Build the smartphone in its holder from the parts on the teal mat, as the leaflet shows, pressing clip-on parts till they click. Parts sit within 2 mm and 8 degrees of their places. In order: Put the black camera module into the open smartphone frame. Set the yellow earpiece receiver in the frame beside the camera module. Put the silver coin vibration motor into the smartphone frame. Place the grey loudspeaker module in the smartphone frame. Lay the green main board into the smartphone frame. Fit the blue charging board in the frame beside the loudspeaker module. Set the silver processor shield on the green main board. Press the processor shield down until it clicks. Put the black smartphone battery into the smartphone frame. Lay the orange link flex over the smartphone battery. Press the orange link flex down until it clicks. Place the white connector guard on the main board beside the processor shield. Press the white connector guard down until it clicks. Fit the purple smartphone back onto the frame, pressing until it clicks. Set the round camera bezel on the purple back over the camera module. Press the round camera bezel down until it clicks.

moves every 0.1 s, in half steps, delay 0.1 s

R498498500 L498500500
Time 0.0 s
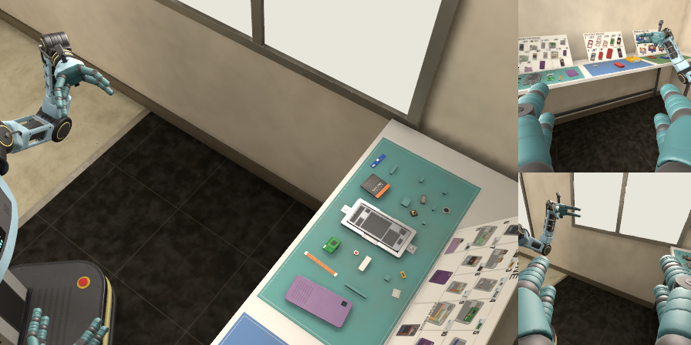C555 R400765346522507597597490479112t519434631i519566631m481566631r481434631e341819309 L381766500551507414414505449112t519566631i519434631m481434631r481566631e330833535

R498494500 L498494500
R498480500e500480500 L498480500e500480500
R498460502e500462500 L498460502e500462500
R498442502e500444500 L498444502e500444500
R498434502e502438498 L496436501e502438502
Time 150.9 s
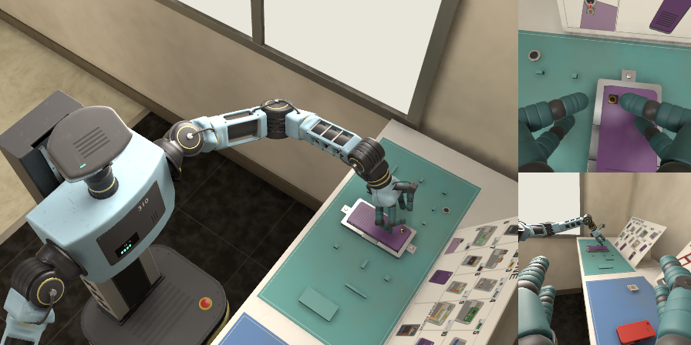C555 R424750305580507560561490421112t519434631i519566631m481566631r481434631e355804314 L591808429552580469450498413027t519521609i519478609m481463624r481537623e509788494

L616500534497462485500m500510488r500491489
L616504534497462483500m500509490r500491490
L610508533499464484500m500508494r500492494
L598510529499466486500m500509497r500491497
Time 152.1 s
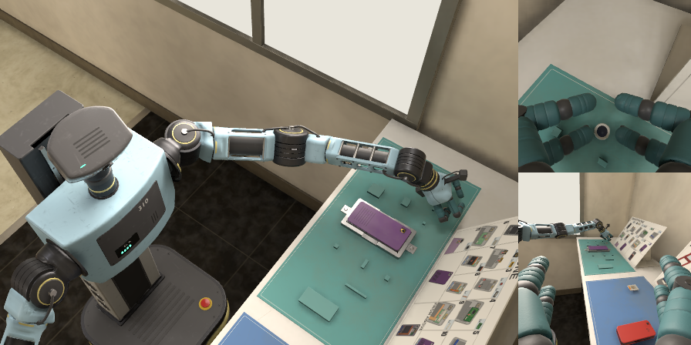C555 R424750305580507560561490421112t519434631i519566631m481566631r481434631e355804314 L625812439570571489485500401017t519517609i519484608m481482609r481518609e515783469

Lm500501500
hold
L498500502
L497508504500500498500
L495518505
L495524505
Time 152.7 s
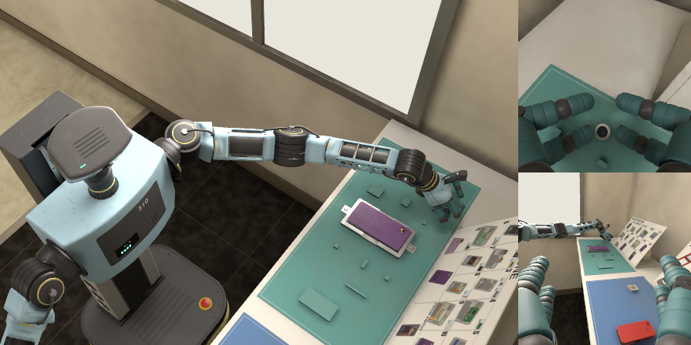C555 R424750305580507560561490421112t519434631i519566631m481566631r481434631e355804314 L625813439570570490486500401018t519517609i519483609m481483609r481518609e515784470

L495526505
L497522504
L498516502
L498510502
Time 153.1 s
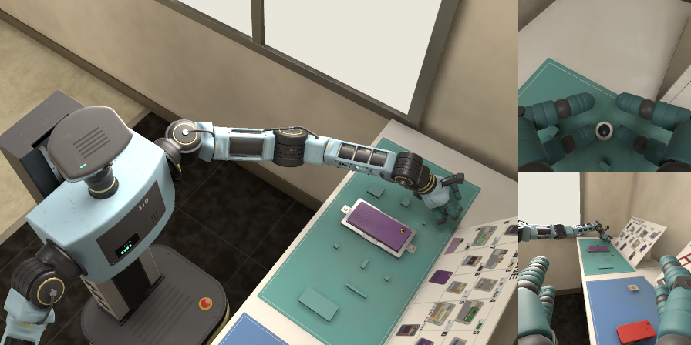C555 R424750305580507560561490421112t519434631i519566631m481566631r481434631e355804314 L625817439571570490486500401018t519517609i519483609m481483609r481518609e514786471

L498506502
hold
hold
hold
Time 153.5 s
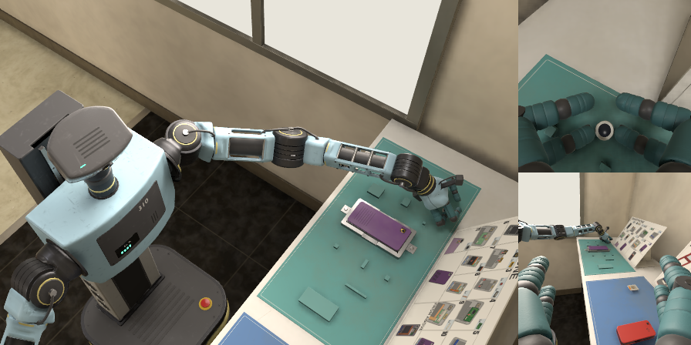C555 R424750305580507560561490421112t519434631i519566631m481566631r481434631e355804314 L625818439571570490486500401018t519517609i519483609m481483609r481518609e514787471

Lt500495500i500505500m500505500r500495500
hold
Lt500495500m500505500r500495500
Lt500495500i500505500m500505500r500495500
Lt500495500i500505500m500505500r500495500
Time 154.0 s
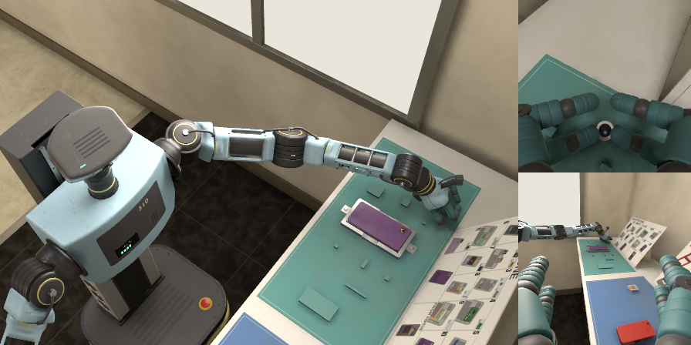C555 R424750305580507560561490421112t519434631i519566631m481566631r481434631e355804314 L625818439571570490486500401007t519511609i519488609m481488609r481513609e514787471

Lt500495500i500505500m500501500r500499500
Lt500495500i500505500m500500499r500500499
Lt500499500i500501500m500502498r500498498
Lt500499498i500501498m500505497r500495497
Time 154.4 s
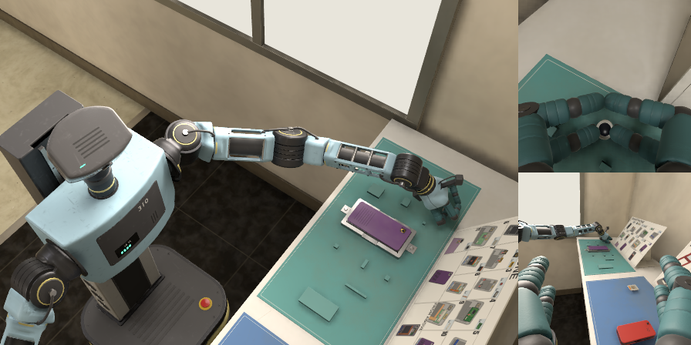C555 R424750305580507560561490421112t519434631i519566631m481566631r481434631e355804314 L625818439571570490486500401000t519506610i519493609m481488610r481513610e514787471

Lt500500498i500501498m500504498
Lt500499498i500502498m500505497
Lt500498498i500504497m500508495r500492495
Lt500499500i500501500m500504498r500496498
Lt500500501
Lt500500501
L496496499
L496490499t500500499
L489482496500504500500
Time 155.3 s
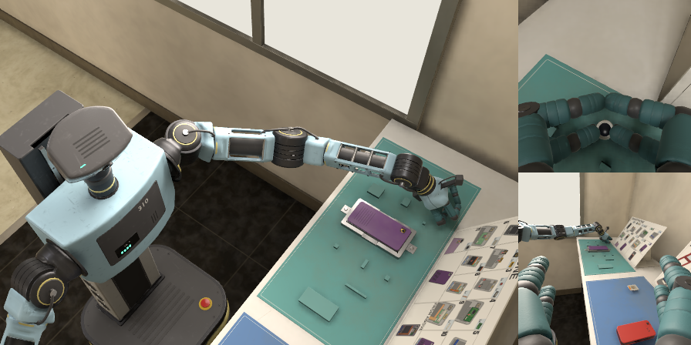C555 R424750305580507560561490421112t519434631i519566631m481566631r481434631e355804314 L625818439571570490486500401000t519507609i519493608m481488610r481513610e514787471

L477470492500510500500
L461464482500518500500t500498499i500503498m500506496r500493496
L442460471500526500500t500497497i500504496m500508494r500491494
L428464462500532500500t500497498
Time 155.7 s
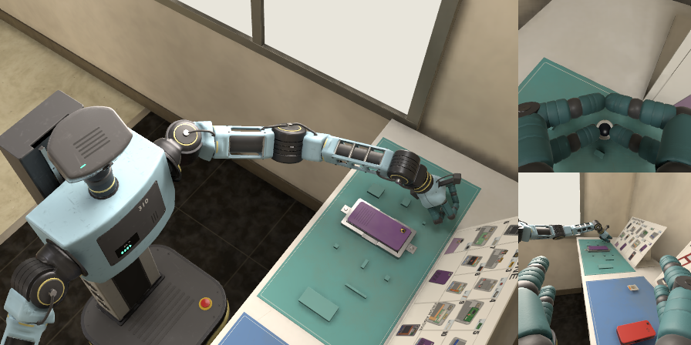C555 R424750305580507560561490421112t519434631i519566631m481566631r481434631e355804314 L620813436570570485478501402000t519507608i519494608m481488610r481513610e513788477

L415468453500538500500t500500501i500499500m500504498r500496498
L410474450498542502500t500500501i500499501
L406482448500544502500r500496497e482512552
L410488450500542502500
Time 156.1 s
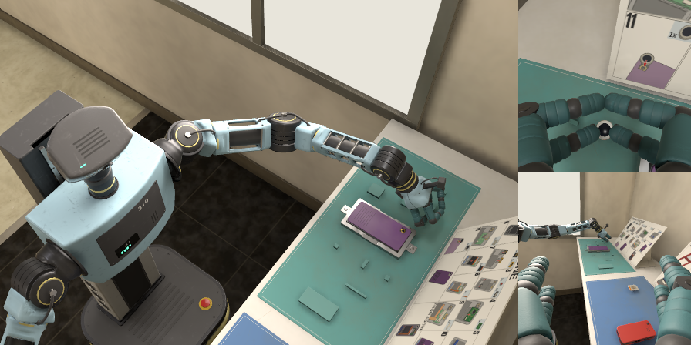C555 R424750305580507560561490421112t519434631i519566631m481566631r481434631e355804314 L607809428566569470458501409000t519507609i519493608m481488610r481513610e510790488

L417494456500538502500t500498499i500503498m500506496r500494496
L430502462500532502500t500497497i500505496m500509494r500492494
L442510471500526502500
L459512480498518502500t500501500i500500499m500504497r500496498
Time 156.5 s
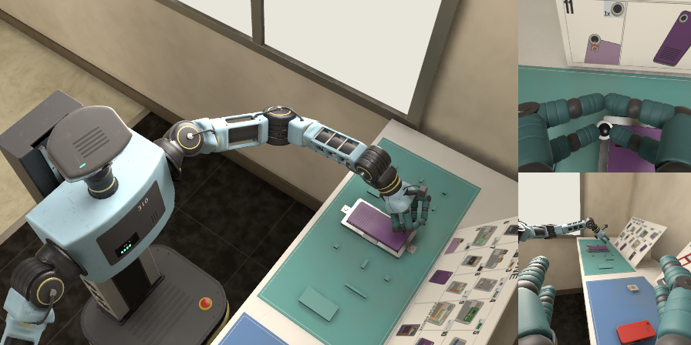C555 R424750305580507560561490421112t519434631i519566631m481566631r481434631e355804314 L595809421559570459443501418000t519506607i519494607m481488610r481512610e508791494

L476514489498512502500i500500501
hold
L494506497
Lt500498499i500503498m500506496r500494496
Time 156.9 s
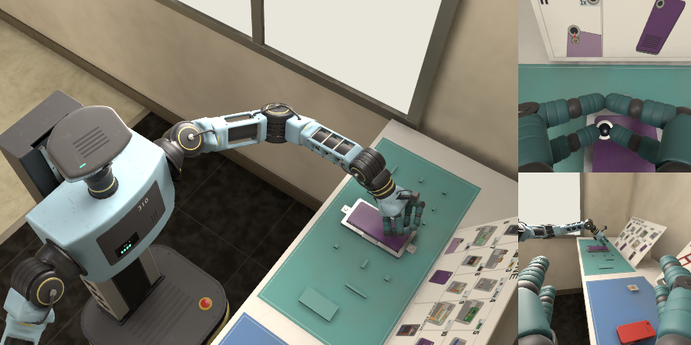C555 R424750305580507560561490421112t519434631i519566631m481566631r481434631e355804314 L592810420557570456438500421000t519507608i519493608m481488610r481513610e507791495

Lt500497498i500504496m500508494r500492494
hold
Lt500499500i500499500m500504497r500496497
Lt500500501
L497502504502500500500
L497506504502500502500i500501500
L497510504t500499499i500502499m500505497r500495497
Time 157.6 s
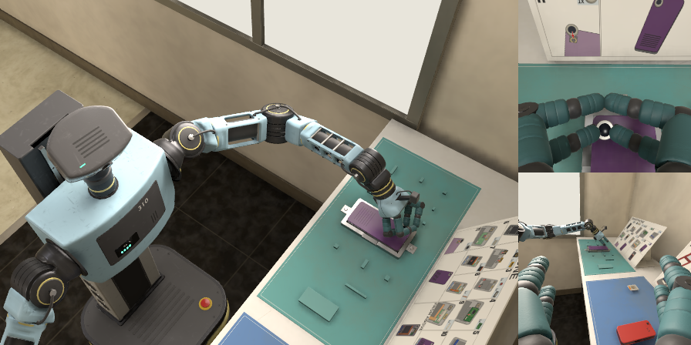C555 R424750305580507560561490421112t519434631i519566631m481566631r481434631e355804314 L592811420556570456438500421000t519507609i519492608m481488610r481513610e507791495

L497510504t500498498i500504497m500508495r500492495
L497508504t500497498i500505497
Lt500500499i500501500m500504498r500496498
L498502502t500501500r500496497
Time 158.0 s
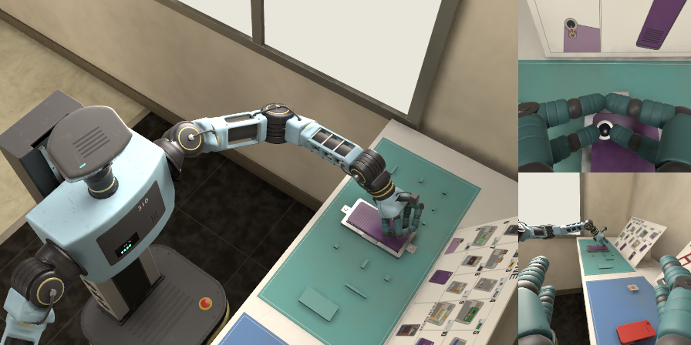C555 R424750305580507560561490421112t519434631i519566631m481566631r481434631e355804314 L592813420556571456438500421000t519506608i519494607m481488610r481513610e507791496

hold
hold
Lt500499500
Lt500498499i500502498m500506496r500494496
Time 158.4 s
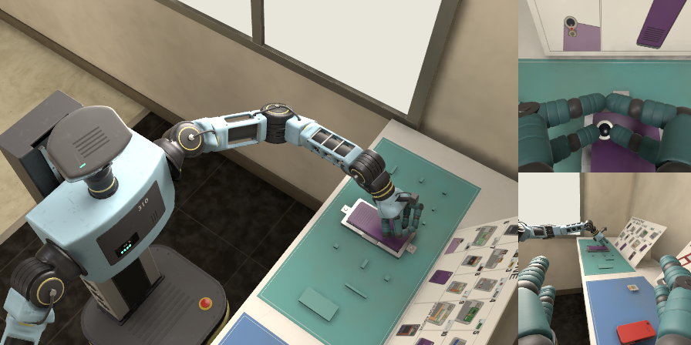C555 R424750305580507560561490421112t519434631i519566631m481566631r481434631e355804314 L591813420556571456438500421000t519508608i519493608m481488610r481513610e507791496

Lt500496498i500504497m500508494r500492495
Lt500498498i500503497m500507495r500493495
Lt500503500i500497500m500502497r500497497
Lt500509501i500491501m500497498r500503498
Lt500510501i500489502m500495499r500505499
Lt500508501m500495500
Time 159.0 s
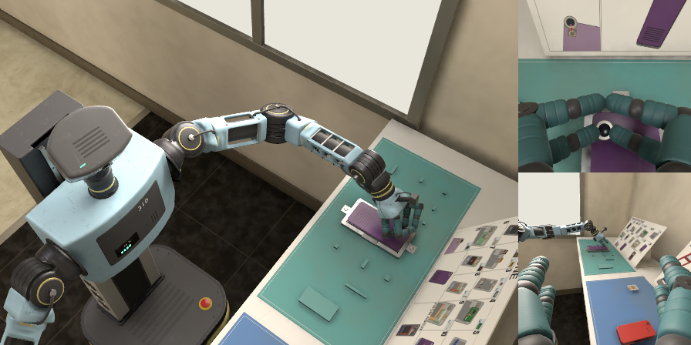C555 R424750305580507560561490421112t519434631i519566631m481566631r481434631e355804314 L591813420556571456438500421006t519511608i519490608m481487609r481513609e507791496

hold
hold
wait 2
L500496502
L500492502
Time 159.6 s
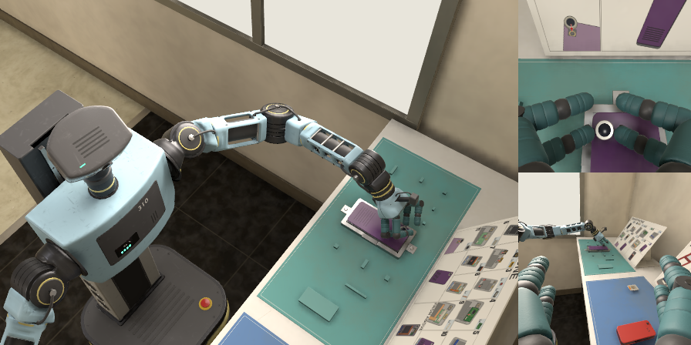C555 R424750305580507560561490421112t519434631i519566631m481566631r481434631e355804314 L591813420556571456438500421018t519517609i519483609m481483609r481517609e507791496

L500490502
L498490502
hold
hold
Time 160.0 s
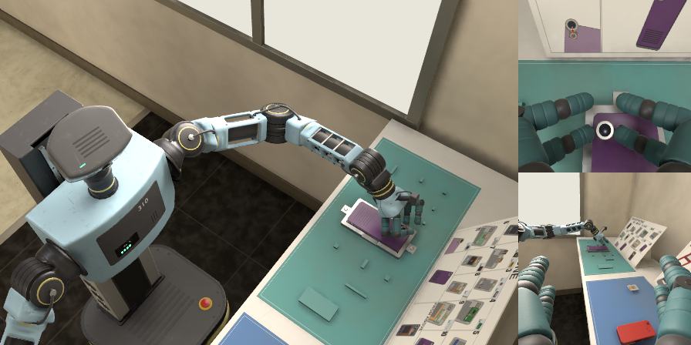C555 R424750305580507560561490421112t519434631i519566631m481566631r481434631e355804314 L591812420556571456438500421018t519517609i519483609m481483609r481517609e507791496

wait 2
Lt500495500i500505500m500505500r500495500
hold
Lt500495500i500505500m500505500
Lt500495500i500505500m500505500r500495500
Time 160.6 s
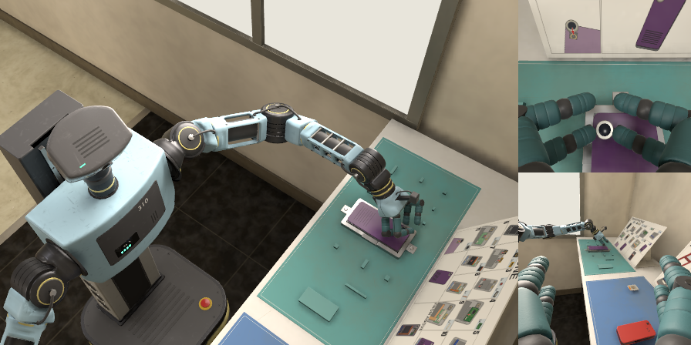C555 R424750305580507560561490421112t519434631i519566631m481566631r481434631e355804314 L591811420556571456438500421011t519513609i519486609m481486609r481514609e507791496

Lt500495500i500505500m500505500r500495500
Lt500495500i500505500m500505500r500495500
Lt500495500i500505500m500505500r500495500
Lt500496500i500505500m500505500r500495500
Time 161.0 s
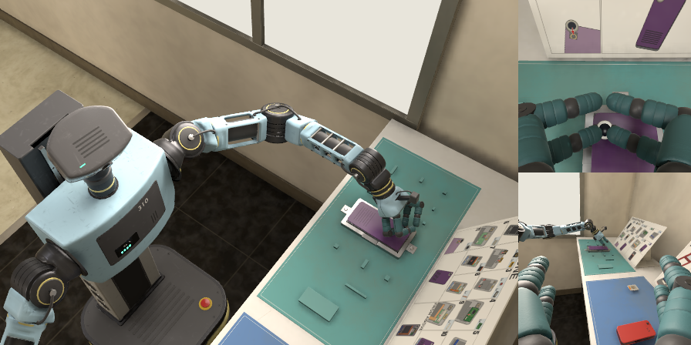C555 R424750305580507560561490421112t519434631i519566631m481566631r481434631e355804314 L591811420556571456438500421000t519508609i519492609m481491609r481509609e507791496

L500500500t500499499i500502499m500502499r500499499
Lt500498499i500503498m500503498r500497499
Lt500498498i500503497r500497498
Lm500503498
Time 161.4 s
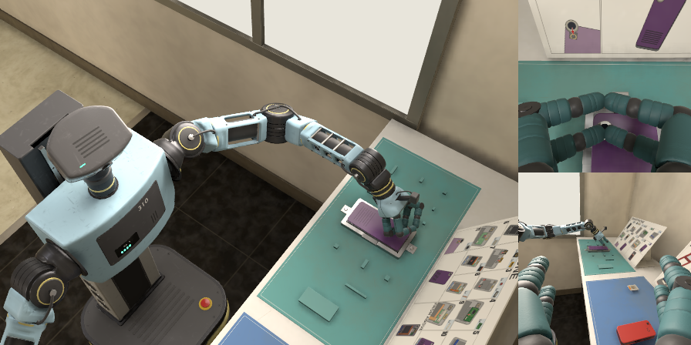C555 R424750305580507560561490421112t519434631i519566631m481566631r481434631e355804314 L592812420556571456438500421000t519506609i519493609m481494609r481507609e507791495

Li500503498
Lt500498499
L498500500
L498504500
L498508500
L500514502t500499499i500502498
L500516502m500502498r500498498
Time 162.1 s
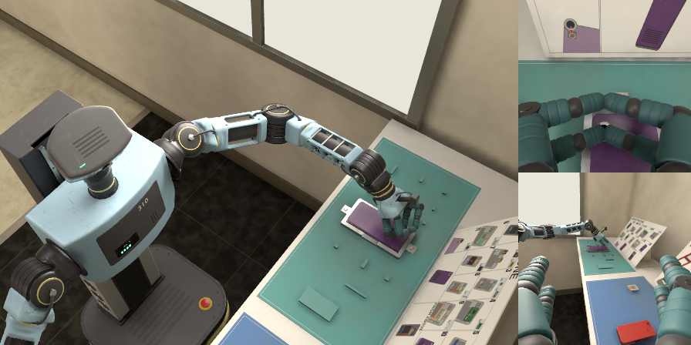C555 R424750305580507560561490421112t519434631i519566631m481566631r481434631e355804314 L592813420556571456438500421000t519506609i519493609m481494609r481506609e507792495

L500520502
L500524502502500500500
L500526502r500499499
L499526504t500499499m500502500r500499500
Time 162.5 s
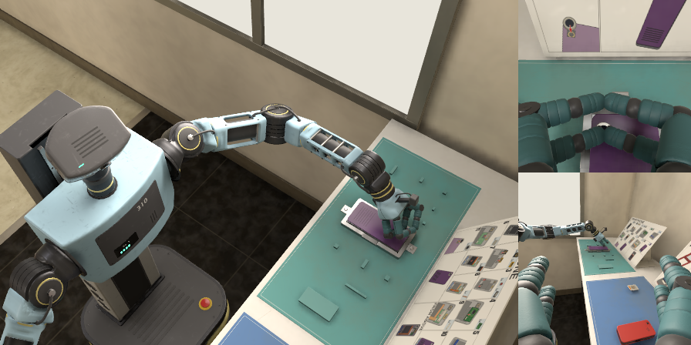C555 R424750305580507560561490421112t519434631i519566631m481566631r481434631e355804314 L592813419556570456438500421000t519506609i519493609m481494607r481506607e507792495

hold
L497518504
L497510504
L497500504m500501500
L497490504
